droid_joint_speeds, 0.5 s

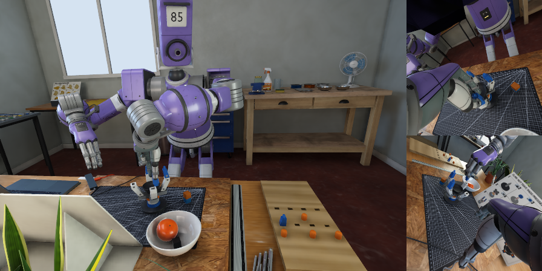R joints 41 61 6 129 81 -84 -8, 416 -258 171, 0 -1 -100, 70 71 -1, 96, tips 15 -12 123, 21 106 124, 4 106 125, -13 107 122. L joints 124 11 -97 58 131 -95 -103, 512 -2 168, 0 2 -100, 87 50 1, 8, tips 15 -33 124, 25 -56 126, 6 -55 125, -10 -43 56. Torso joints 358. Base. Camera 1081 223 479, -94 -11 -32, -11 99 -4

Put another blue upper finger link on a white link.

[0.00, 0.00, 0.00, 0.00, 0.00, 0.00, 0.00, 0.00, 0.000, 0.000, 0.000, 0.000, 0.000, 0.000, 0.000, 0.000, 0.000, 0.000, 0.000, 0.000, -0.02, -0.08, 0.00, -0.08, -0.03, -0.04, -0.06, 1.00, 0.000, 0.000, 0.000, 0.000, 0.000, 0.000, 0.000, 0.000, 0.000, 0.000, 0.000, 0.000, 0.000, 0.000, 0.000, 0.000]
